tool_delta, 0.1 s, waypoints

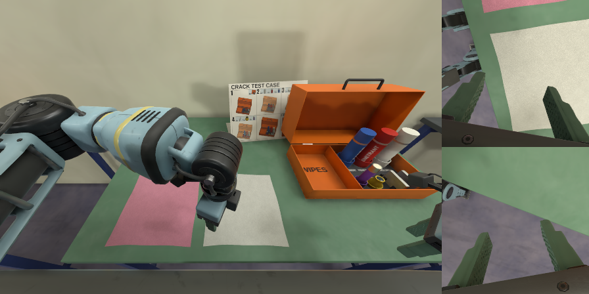R 433 385 92, 1 100 1, 81 -1 58, 58. L -6 389 159, -1 100 0, 39 0 92, 69. Base. Head 0 44. Camera 548, 0 70 72, 100 0 0

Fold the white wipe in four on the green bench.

R545474513500501477497 L502495512500500491497 B500500500 E500500
